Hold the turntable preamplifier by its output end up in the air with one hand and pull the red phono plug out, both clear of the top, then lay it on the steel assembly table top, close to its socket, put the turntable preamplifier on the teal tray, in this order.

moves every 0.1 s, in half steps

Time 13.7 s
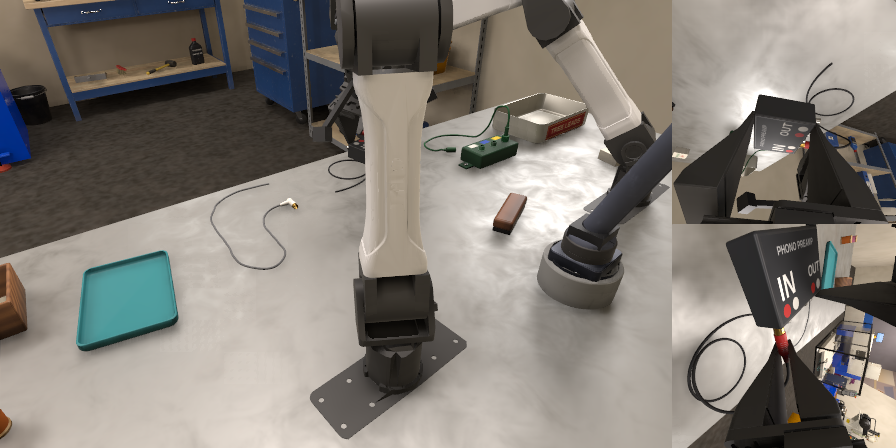C533 R507583453438555444468417454009 L511581430521592532426494567059

R437462588565524515500 L603492379429524482500
R438460586552518527500 L602504381444522469500
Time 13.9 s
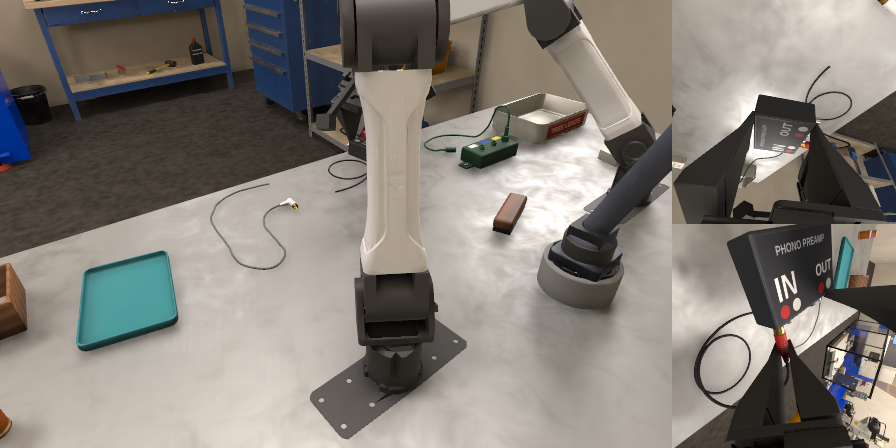C533 R507583453441562449463422449009 L511579430517595527426494567059

R442464584536514538500 L603518384458522456500
R445466581523510547500 L601528389471522446500
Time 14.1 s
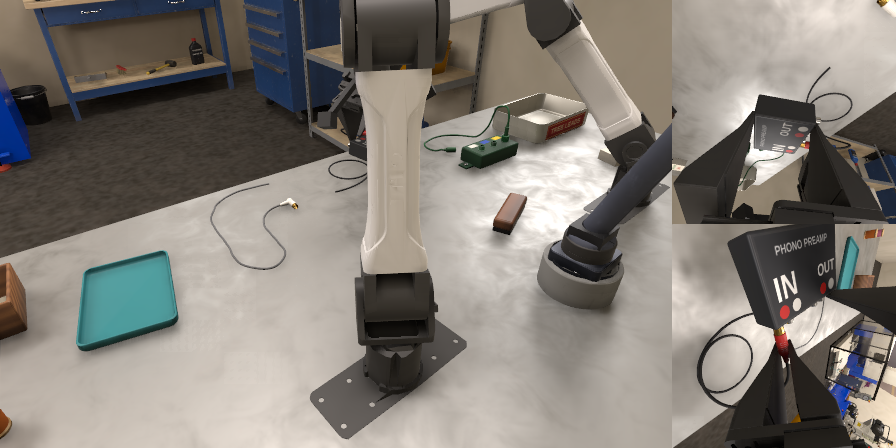C533 R508584453441564450462424448009 L511580430516595527426494567059

R447466577514508554500 L601536394482522437500
R451466572502506560500 L602538396490522428500
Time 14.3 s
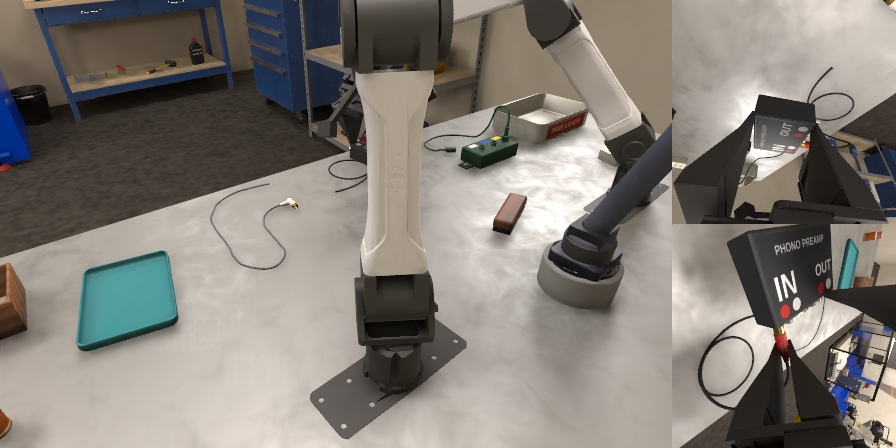C533 R508585452441561447464422450009 L512582429520593530426494567059

R453464573496506564500 L603538405495524421500
R452458579495508567500 L602534416502524420500
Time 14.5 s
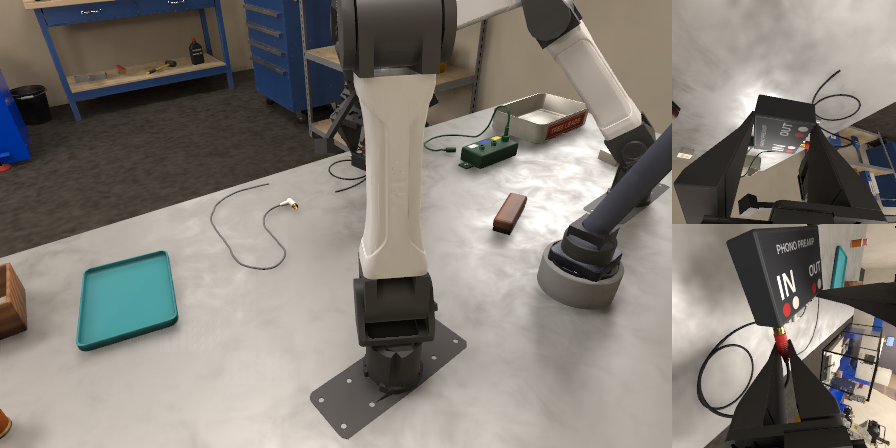C533 R508586451439554442467416456009 L512585428527590535426496567059

R453456582495510567500 L604528423506526422500
R456456581495512566500 L606526426508528423500
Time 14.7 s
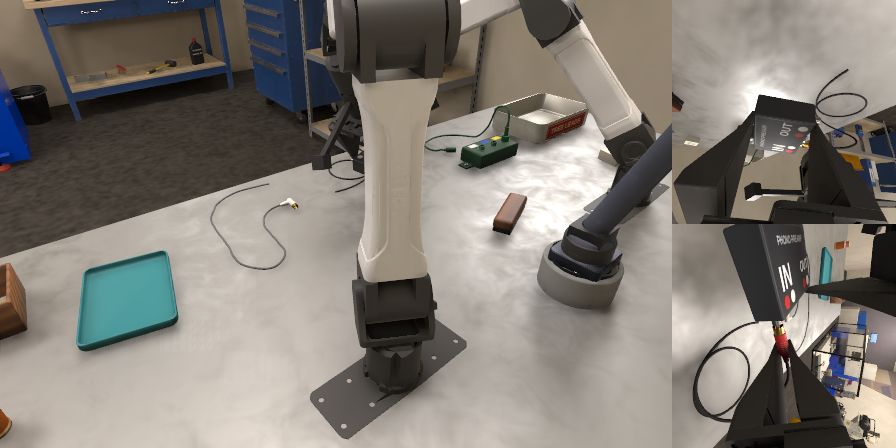C533 R507586453434546441475412460009 L515588426538584538427502569059

R458458576495514561500 L604522432509528425500
R479464539484508547500 L566504479524516441500
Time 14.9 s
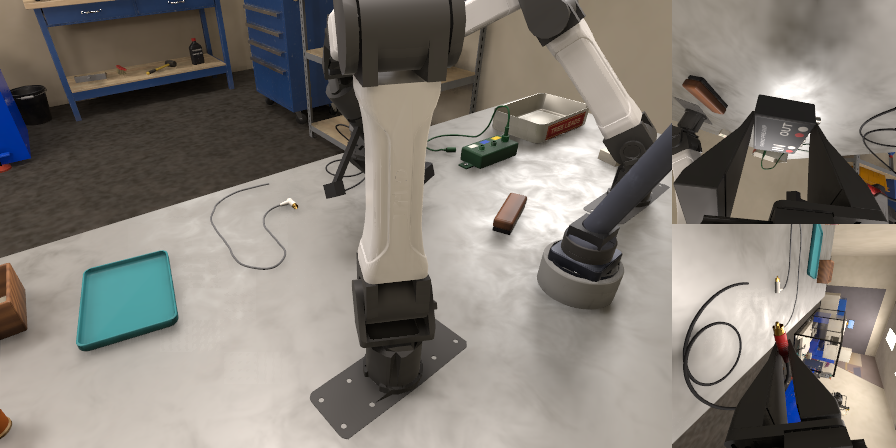C533 R504585461425538446484410459009 L522593416553580529433519572059

R490470502479500532500 L536482518537508455500
hold
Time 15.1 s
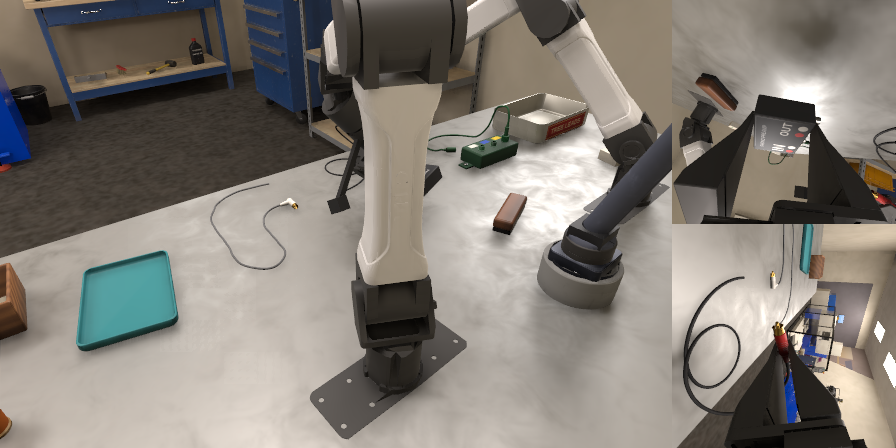C533 R503586461423531445488407464009 L524594416560573532435522572059

hold
R495464498495496517500
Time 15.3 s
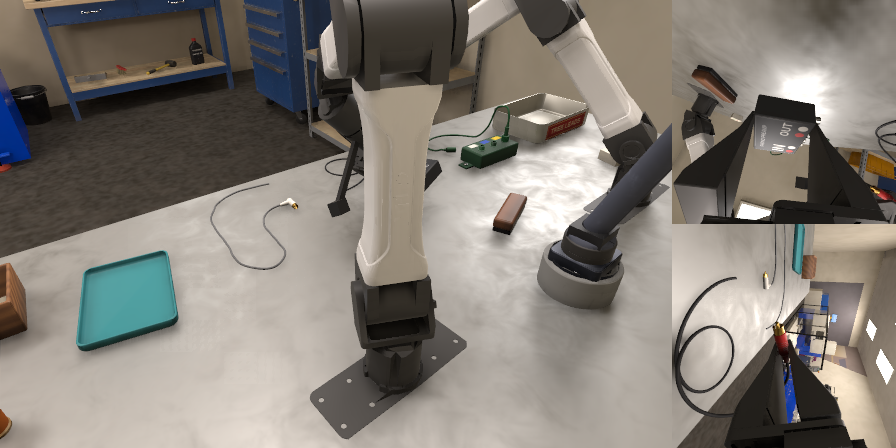C533 R503584461422527444492406466009 L524593418563569536435520574059

hold
hold
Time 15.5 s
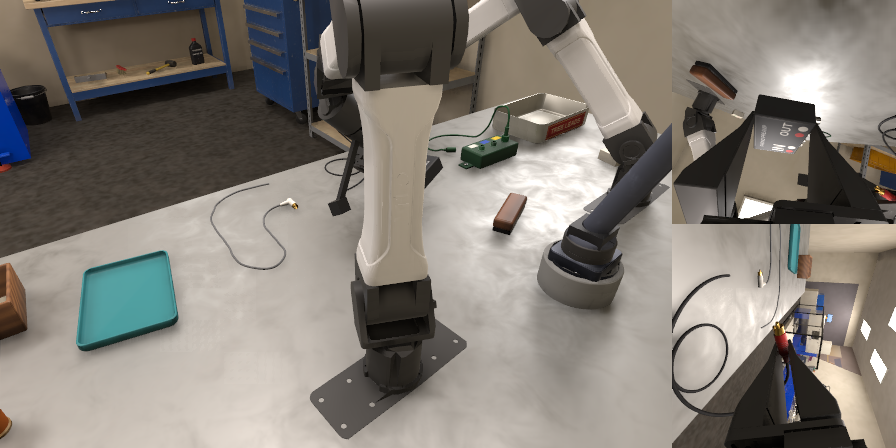C533 R502583462421525444494406466009 L525593419563568537436520574059

hold
R505486493498498504500
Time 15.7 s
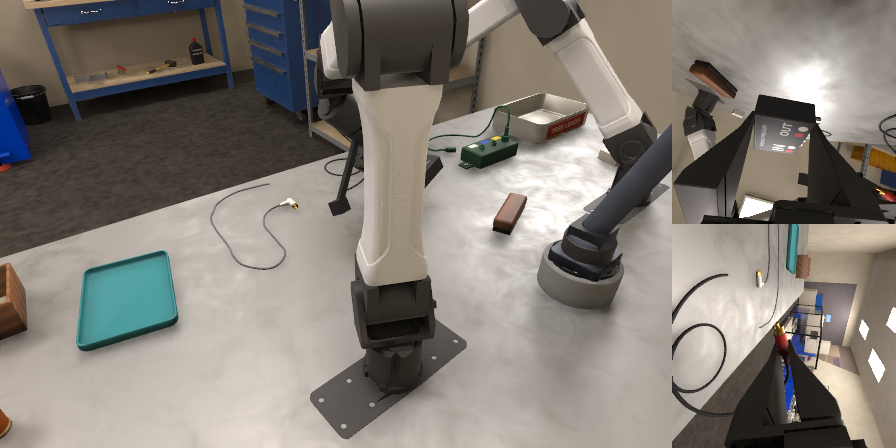C533 R502583462421525444495406466009 L525593419564568537436519574059

R508488492498500499500 L500476509512500497500
R510490491501504492500 L492476509509498500500
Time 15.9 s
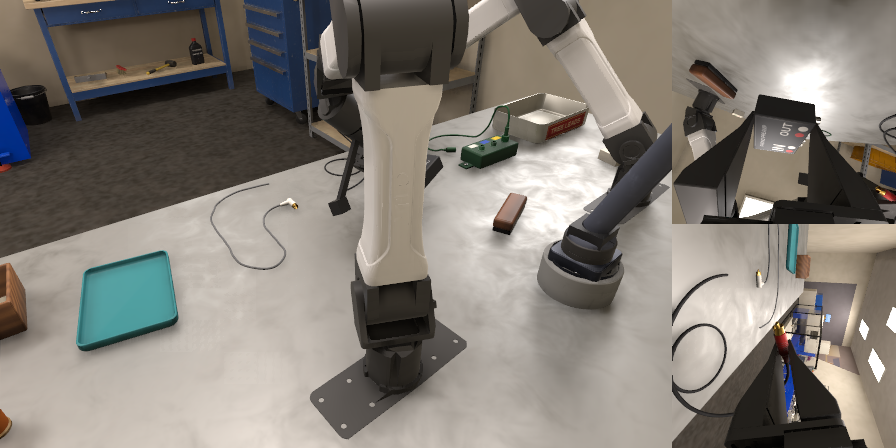C533 R502583461421525443494406467009 L525593419564568537436519574059

R515492491504510482500 L483474510507494505500
R517494492508516471500 L471472511502490510500
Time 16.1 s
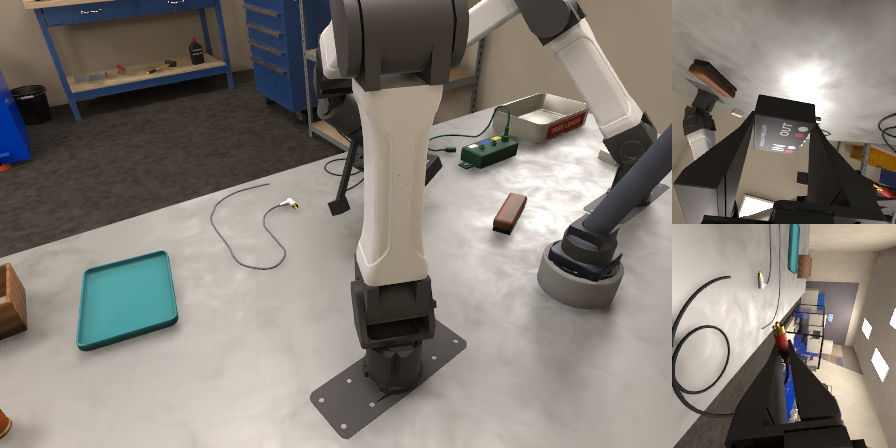C533 R503584461422527444491406467009 L524593419563568537436519574059

R519496491513522460500 L462470512500486515500
R520500489516526454500 L454466515498484519500
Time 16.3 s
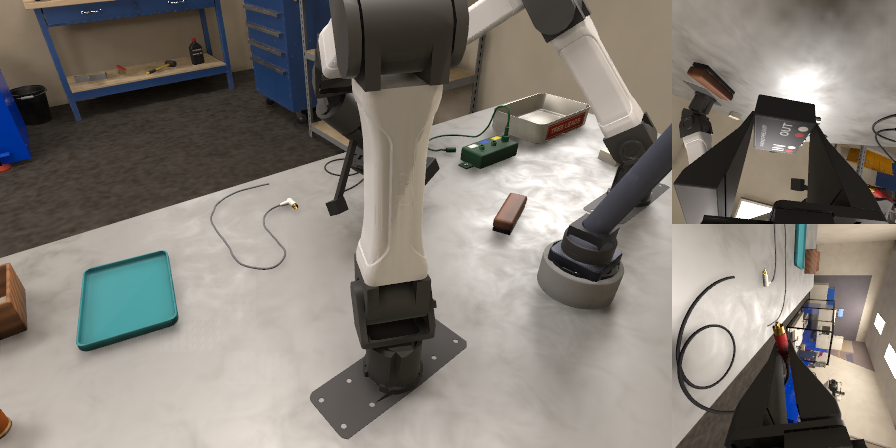C533 R503583461421533448484407466009 L522593418561570537434519572059

R522506485518528449500 L448462519497482521500
R523510486518530444500 L445462520497482521500
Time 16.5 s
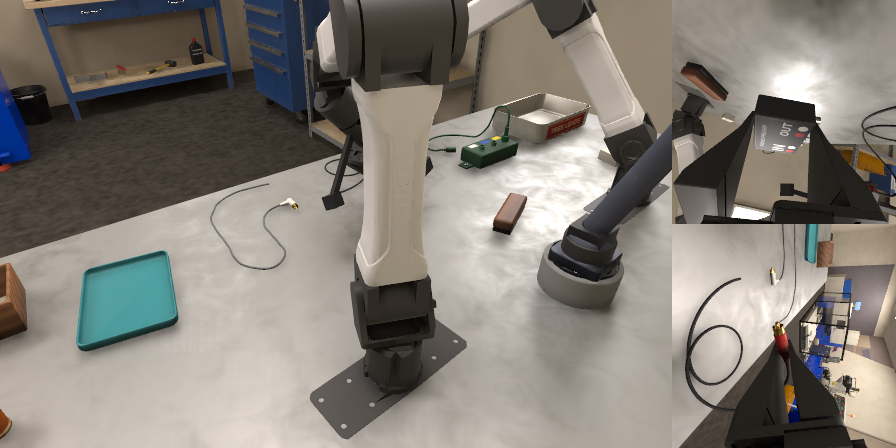C533 R504584460422542453473410465009 L520592419556573538431517570059

R525512489519532443500 L445466515496480520500
R526512492519532441500 L447470512495480522500
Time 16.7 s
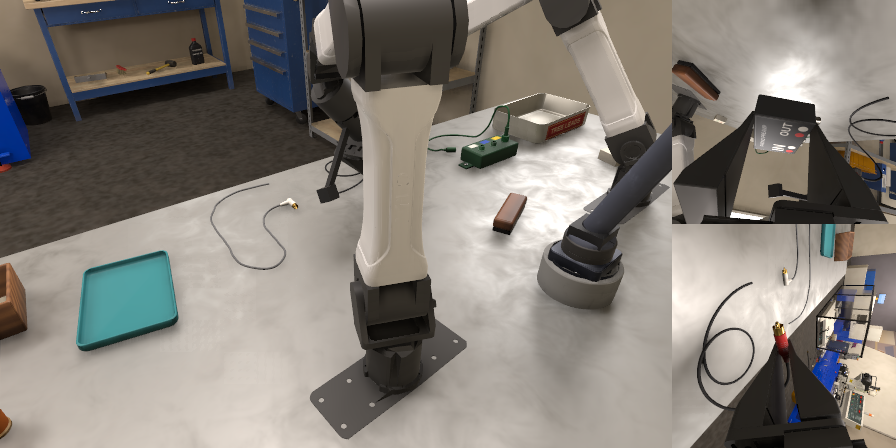C533 R506586458426552458461415464009 L517590420552576539428515568059

R524506495519534443500 L449474511493480521500
R520500498520534443500 L449476511491480520500
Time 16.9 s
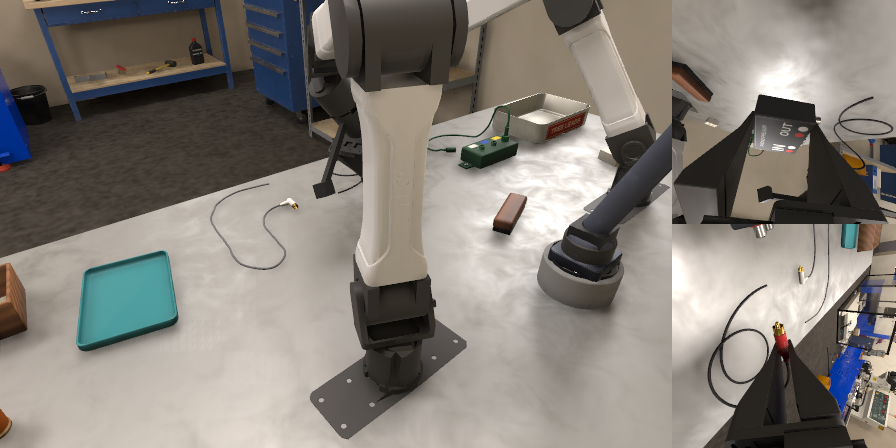C533 R507588458431562464448422464009 L514589420547579539425513565059

R522494499521534446500 L449476512491480520500
R522492499521536446500 L448478514491480520500
